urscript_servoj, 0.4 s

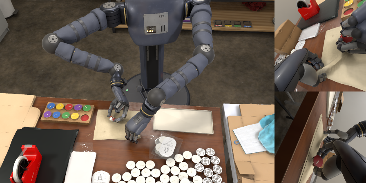R joints 94 57 -123 131 0 -71 38, 531 -257 28, 62 -58 -52, 68 73 0, 31, tips 14 24 124, 24 70 125, 6 69 125, -10 43 56, -22 42 51. L joints 82 -6 -86 48 88 -52 -11, 626 -167 17, 0 0 -100, -46 89 0, 18, tips 15 -30 124, 21 -63 126, 4 -64 125, -12 -63 122, -28 -66 109. Torso joints 517. Base. Camera 1263 -165 1032, -66 2 -76, 10 99 -5
servoj([1.6467, 1.0028, -2.1506, 2.2882, 0.0075, -1.2343, 0.6563]) # right
rq_move(174) # right
set_thumb([0.014, 0.024, 0.124]) # right
set_index([0.024, 0.070, 0.125]) # right
set_middle([0.006, 0.069, 0.125]) # right
set_ring([-0.010, 0.043, 0.056]) # right
set_little([-0.022, 0.042, 0.051]) # right
servoj([1.4347, -0.1018, -1.5072, 0.8398, 1.5349, -0.9019, -0.1970]) # left
rq_move(206) # left
set_thumb([0.015, -0.030, 0.124]) # left
set_index([0.021, -0.063, 0.126]) # left
set_middle([0.004, -0.064, 0.125]) # left
set_ring([-0.012, -0.063, 0.122]) # left
set_little([-0.028, -0.066, 0.109]) # left
set_torso([0.517])
set_base([0.000, 0.000, 0.0000])

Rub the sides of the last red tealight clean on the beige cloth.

servoj([1.5786, 1.2210, -2.1106, 2.3890, -0.0749, -1.1631, 0.5682]) # right
rq_move(214) # right
set_thumb([0.016, 0.033, 0.122]) # right
set_index([0.024, 0.065, 0.124]) # right
set_middle([0.006, 0.064, 0.123]) # right
set_ring([-0.010, 0.044, 0.055]) # right
servoj([1.4290, -0.1067, -1.5043, 0.8207, 1.5410, -0.9028, -0.2146]) # left
rq_move(237) # left
set_thumb([0.015, -0.036, 0.124]) # left
set_index([0.021, -0.055, 0.125]) # left
set_middle([0.004, -0.057, 0.125]) # left
set_ring([-0.012, -0.053, 0.122]) # left
set_little([-0.027, -0.057, 0.109]) # left
set_base([0.000, 0.000, 0.0004])
